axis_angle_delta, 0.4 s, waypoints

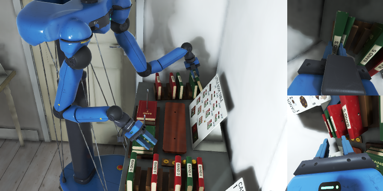R 431 -227 219, 81 0 -58, -58 0 -81, 42. L 472 596 154, 34 16 -93, -84 -38 -38, 22. Base. Camera 748 -1218 1209, -28 78 -57, 94 35 2

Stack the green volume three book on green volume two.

right position: 0.0 -0.1 0.0
left position: -0.2 -0.4 7.4; rotation: 0.01 -0.72 -0.69 0.7; gripper: 0.0
base: 0.0 0.0 0.0
